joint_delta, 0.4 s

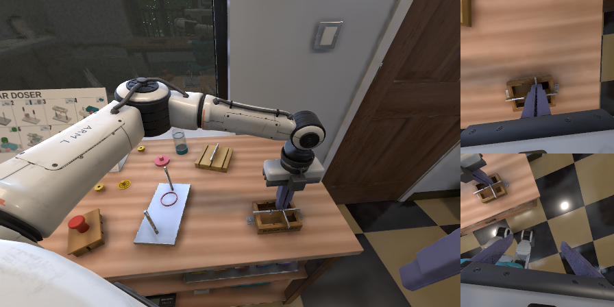R joints -17 135 40 130 -47 74 -123, 304 -215 232, 0 0 -100, 0 -100 0, 128. L joints 91 14 -100 84 92 -81 99, 477 22 43, 0 0 -100, 50 -87 0, 3. Torso joints 321. Base. Head 24 41. Camera 146 35 499, 69 31 -66, 41 -91 0

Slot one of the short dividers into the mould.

R499501500498500500499500 L493498495498493507501497 B500500500
